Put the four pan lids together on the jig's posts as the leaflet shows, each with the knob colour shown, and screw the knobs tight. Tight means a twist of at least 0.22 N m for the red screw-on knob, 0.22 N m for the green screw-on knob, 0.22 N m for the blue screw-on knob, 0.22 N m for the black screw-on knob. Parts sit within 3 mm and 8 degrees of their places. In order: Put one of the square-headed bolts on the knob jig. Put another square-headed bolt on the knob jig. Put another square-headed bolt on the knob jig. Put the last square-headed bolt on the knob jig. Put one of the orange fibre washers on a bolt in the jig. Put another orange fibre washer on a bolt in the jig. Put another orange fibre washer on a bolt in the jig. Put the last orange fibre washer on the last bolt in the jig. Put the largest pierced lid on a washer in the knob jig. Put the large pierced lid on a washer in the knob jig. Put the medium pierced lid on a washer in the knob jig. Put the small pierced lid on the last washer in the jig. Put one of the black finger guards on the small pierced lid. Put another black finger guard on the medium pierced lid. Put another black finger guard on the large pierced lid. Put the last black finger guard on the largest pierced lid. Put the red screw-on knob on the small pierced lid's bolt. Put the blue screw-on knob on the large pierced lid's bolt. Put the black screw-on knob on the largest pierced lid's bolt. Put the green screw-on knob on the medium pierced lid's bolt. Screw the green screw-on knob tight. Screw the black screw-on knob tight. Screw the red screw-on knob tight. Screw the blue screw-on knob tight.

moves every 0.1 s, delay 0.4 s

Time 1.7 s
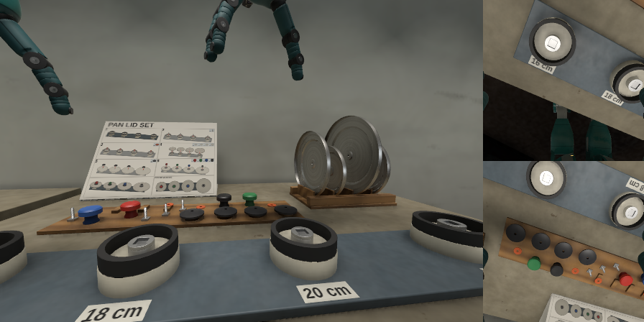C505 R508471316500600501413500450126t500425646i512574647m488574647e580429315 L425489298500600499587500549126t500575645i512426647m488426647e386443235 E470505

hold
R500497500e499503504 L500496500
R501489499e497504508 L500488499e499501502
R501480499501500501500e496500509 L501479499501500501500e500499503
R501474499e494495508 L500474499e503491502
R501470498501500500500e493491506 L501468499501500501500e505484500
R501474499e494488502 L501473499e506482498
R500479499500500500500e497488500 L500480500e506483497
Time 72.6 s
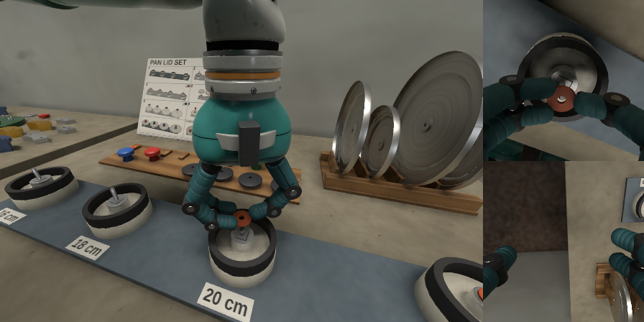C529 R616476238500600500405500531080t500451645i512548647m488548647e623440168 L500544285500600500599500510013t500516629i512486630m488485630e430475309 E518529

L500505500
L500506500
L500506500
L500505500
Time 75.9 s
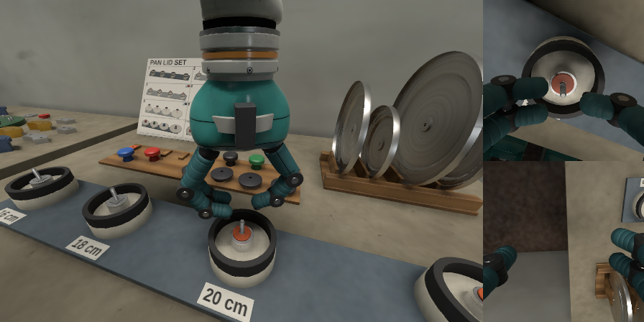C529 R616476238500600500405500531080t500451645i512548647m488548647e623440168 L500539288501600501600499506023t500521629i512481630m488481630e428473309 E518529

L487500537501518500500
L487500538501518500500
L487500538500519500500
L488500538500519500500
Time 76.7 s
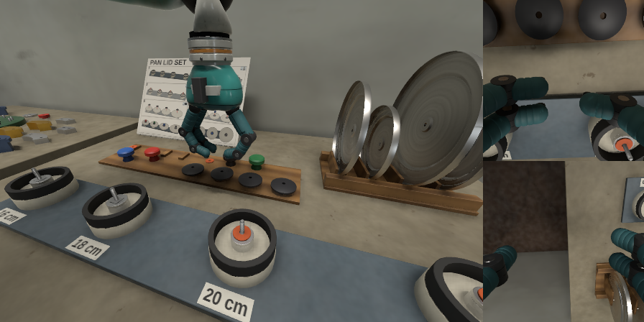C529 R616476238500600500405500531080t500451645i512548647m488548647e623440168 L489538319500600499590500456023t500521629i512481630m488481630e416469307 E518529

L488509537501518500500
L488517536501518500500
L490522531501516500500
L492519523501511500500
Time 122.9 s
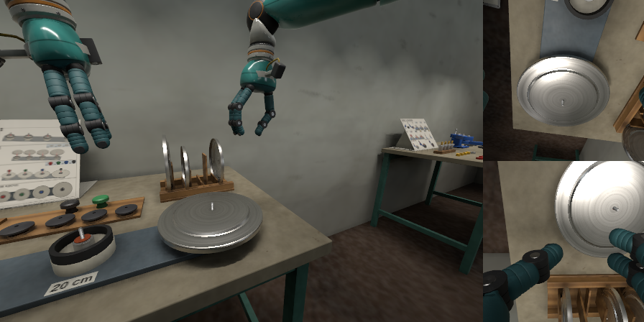C514 R510509357495600497411494454038t500491645i512546647m488546646e570450310 L444509318518598509449502586126t500575645i512426647m488426647e399464247 E476514

hold
B502501500
B507505500
B515511500
B523517500
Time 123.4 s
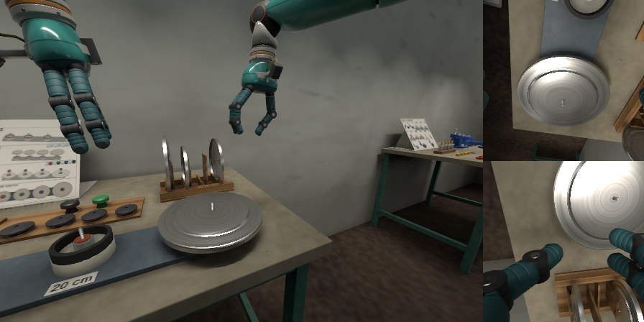C514 R511509359493600497408492462038t500491645i512546647m488546646e570451310 L444509318518598509449502586126t500575645i512426647m488426647e399464247 E476514

B530522500
B536526500
B541530500
B544533500
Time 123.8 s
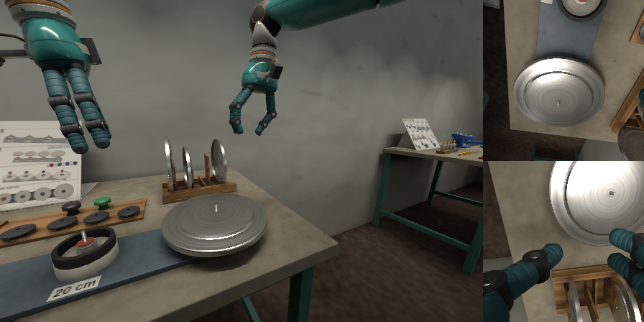C514 R511509359492600497408492462038t500491645i512546647m488546646e570451310 L444509318518598509449501586126t500575645i512426647m488426647e400464247 E476514

B547534500
B548535500
B548535500
B547534499
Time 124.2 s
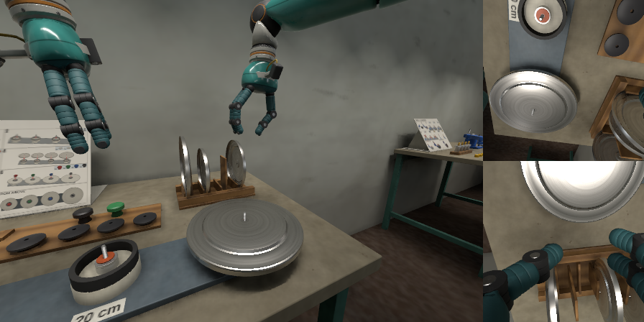C514 R511509359493600497408492462038t500491645i512546647m488546646e572451309 L444509318518598509449502586126t500575645i512426647m488426647e401464246 E476514

B544532499
B540529500
B535525500
B529521500
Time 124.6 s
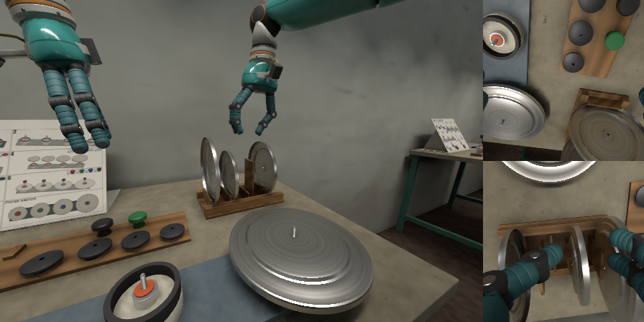C514 R511509359493600497408492462038t500491645i512546647m488546646e572451309 L444509318518598509449502586126t500575645i512426647m488426647e402464246 E476514

B522517500
R501500499 B514511500
B507505500
hold
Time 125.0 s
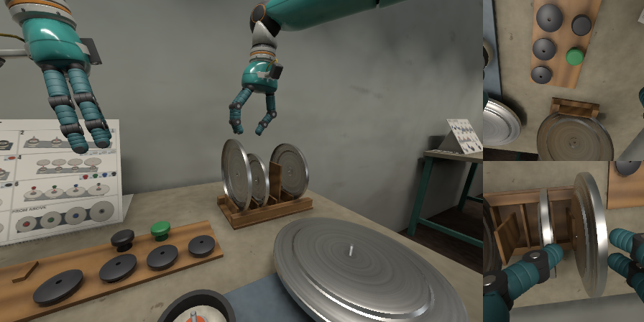C514 R511509359493600497408492462038t500491645i512546647m488546646e572451309 L444509318518598508449502586126t500575645i512426647m488426647e401464246 E476514

hold
hold
hold
hold
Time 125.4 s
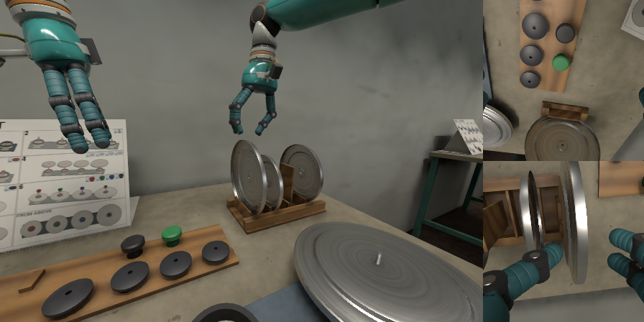C514 R511509359493600497408492462038t500491645i512546647m488546646e570451310 L444509318518598508449502586126t500575645i512426647m488426647e400464247 E476514

hold
hold
R500507504
R500515508
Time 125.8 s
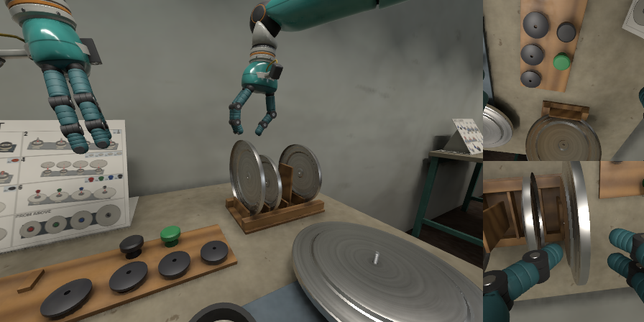C514 R511509359493600497408492462038t500491645i512546647m488546646e570451310 L444509318518598509449502586126t500575645i512426647m488426647e399464247 E476514

R500521506500499500500
R500521503
R501521501
R502519500
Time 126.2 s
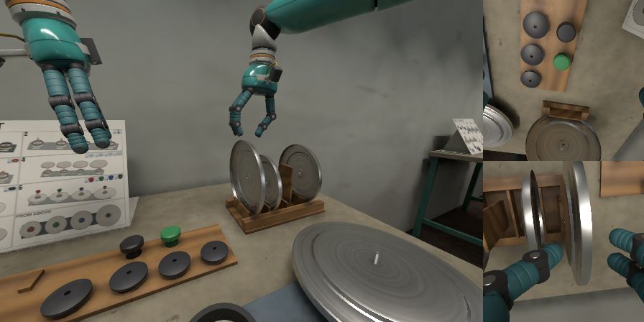C514 R510511360493600497408492462038t500491645i512546647m488546646e569452311 L444509318518598509449502586126t500575645i512426647m488426647e399464248 E476514

R503514501
R504510502
R503505502
hold
